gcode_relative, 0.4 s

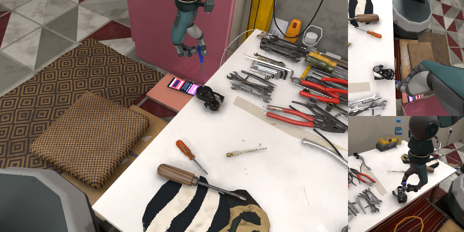R 687 -215 549, 45 -44 -78, -54 56 -63, 0, tips 29 42 123, 18 60 107, 4 48 121. Camera 80 -556 1086, 53 37 -76, 58 -82 0

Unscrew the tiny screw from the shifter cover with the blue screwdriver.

G91 G1 X-2.0 Y-12.6 Z1.6 A6.1 B-7.1 C-44.8 S0.0
